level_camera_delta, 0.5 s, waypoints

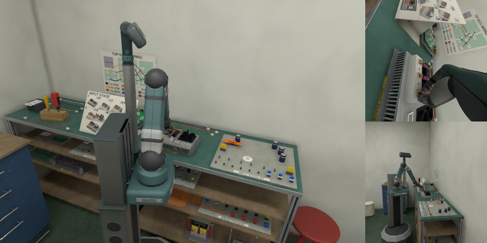R -59 772 1316, 42 87 28, -45 -7 89, 0, tips 14 35 124, 16 57 126, 6 44 70. Base. Camera 867, 2 45 89, 100 -4 0

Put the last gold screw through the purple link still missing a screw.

R500502500500500500499t500503499i501496499m500500500 B500500500
